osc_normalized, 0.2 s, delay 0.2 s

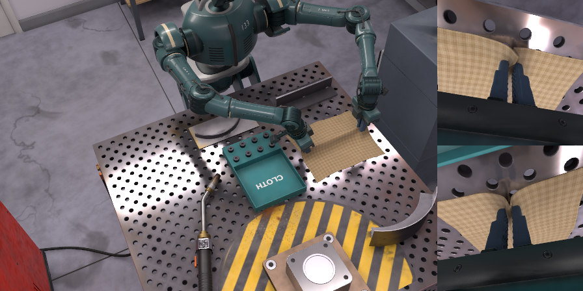R 544 94 889, 1 33 -94, -100 1 -1, 8. L 546 323 886, 0 -1 -100, 100 -1 0, 8. Base. Camera 1464 -525 2322, -59 19 -79, 40 92 -8

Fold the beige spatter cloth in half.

[0.036, -0.004, 0.197, -0.004, -0.037, 0.079, 0.91, -0.039, 0.001, 0.191, 0.008, -0.037, 0.071, 0.90, 0.000, 0.000, 0.000]
